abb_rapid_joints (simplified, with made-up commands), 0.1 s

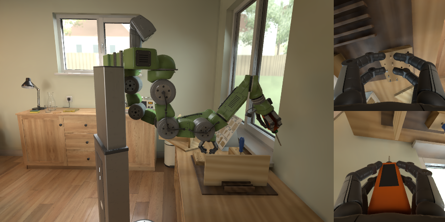R joints 25 9 64 69 56 -139 -40, 589 -422 1100, 52 -19 -83, 34 94 1, 29, tips 19 -22 145, 18 23 145, -18 26 146, -18 -25 146. L joints -34 10 46 48 45 -131 36, 501 -73 835, 3 3 -100, -71 70 0, 15, tips 18 15 131, 18 -15 131, -18 -15 131, -18 16 131. Torso joints 688. Base. Camera -334 -966 1362, 49 85 -20, 87 -50 1
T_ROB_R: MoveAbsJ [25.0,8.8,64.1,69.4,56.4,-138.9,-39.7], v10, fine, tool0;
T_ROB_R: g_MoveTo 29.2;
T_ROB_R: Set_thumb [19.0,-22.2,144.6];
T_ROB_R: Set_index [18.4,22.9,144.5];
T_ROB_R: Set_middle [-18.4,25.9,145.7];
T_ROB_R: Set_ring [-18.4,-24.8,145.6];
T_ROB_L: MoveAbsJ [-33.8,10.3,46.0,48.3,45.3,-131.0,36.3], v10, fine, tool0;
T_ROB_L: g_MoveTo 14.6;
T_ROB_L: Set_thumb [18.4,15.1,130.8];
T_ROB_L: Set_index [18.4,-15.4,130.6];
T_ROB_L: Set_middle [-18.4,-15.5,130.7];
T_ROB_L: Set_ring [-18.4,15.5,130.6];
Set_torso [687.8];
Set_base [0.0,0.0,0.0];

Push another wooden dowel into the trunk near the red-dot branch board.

T_ROB_R: MoveAbsJ [24.9,8.6,64.5,69.5,56.5,-139.2,-39.4], v20, fine, tool0;
T_ROB_R: g_MoveTo 14.2;
T_ROB_R: Set_thumb [17.6,12.1,127.3];
T_ROB_R: Set_index [20.4,-26.0,111.5];
T_ROB_R: Set_middle [-16.4,-25.1,115.7];
T_ROB_R: Set_ring [-16.4,25.2,114.5];
T_ROB_L: MoveAbsJ [-33.7,9.9,46.3,48.6,45.4,-131.1,36.3], v20, fine, tool0;
T_ROB_L: g_MoveTo 14.8;
T_ROB_L: Set_thumb [18.4,15.0,130.9];
T_ROB_L: Set_index [18.4,-16.3,130.5];
T_ROB_L: Set_middle [-18.4,-15.6,131.4];
T_ROB_L: Set_ring [-18.4,16.4,130.5];
Set_base [0.0,0.2,0.0];
